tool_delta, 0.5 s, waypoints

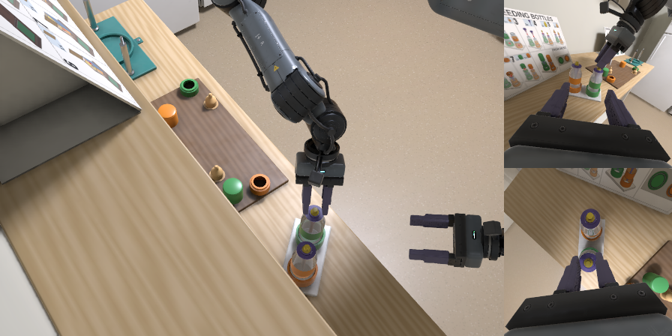R 144 1032 573, -2 92 -39, -100 0 4, 30. L 340 1016 494, -96 21 17, 18 0 98, 66. Base. Camera 1197, 1 84 54, 100 -1 0

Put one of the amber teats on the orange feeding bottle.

R390610480468504559514 L500500500 B500500500
